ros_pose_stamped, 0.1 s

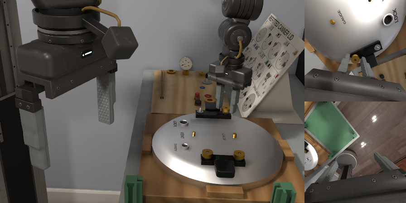R 502 -329 335, 0 0 -100, 0 -100 0, 110. L 492 298 108, 0 0 -100, -98 21 0, 34. Base. Camera 777 -624 567, -45 78 -43, 86 50 2
right_pose: {position: {x: 0.5024, y: -0.3294, z: 0.3352}, orientation: {x: -1.000, y: 0.000, z: 0.000, w: 0.000}}
right_gripper: {position: 0.1100}
left_pose: {position: {x: 0.4919, y: 0.2979, z: 0.1082}, orientation: {x: -0.627, y: 0.779, z: -0.001, w: 0.001}}
left_gripper: {position: 0.0335}
base: {forward: 0.0000, left: 0.0000, turn_left: 0.000}

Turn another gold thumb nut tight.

right_pose: {position: {x: 0.5023, y: -0.3291, z: 0.3353}, orientation: {x: -1.000, y: 0.000, z: 0.000, w: 0.000}}
left_pose: {position: {x: 0.4922, y: 0.2978, z: 0.1071}, orientation: {x: -0.701, y: 0.714, z: -0.001, w: 0.002}}
base: {forward: 0.0001, left: 0.0001, turn_left: 0.000}
